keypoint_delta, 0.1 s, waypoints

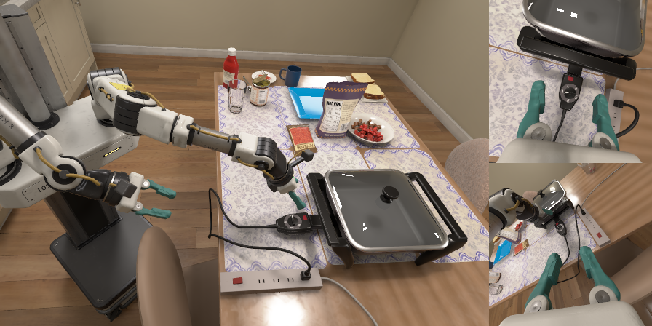R -125 499 357, 87 49 5, -10 28 -96, 28. L 201 602 491, 61 79 6, 10 0 -100, 72. Camera 773, 6 71 70, 100 -9 0

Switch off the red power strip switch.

R526518497497511495493510486 L498471522486505489499505490
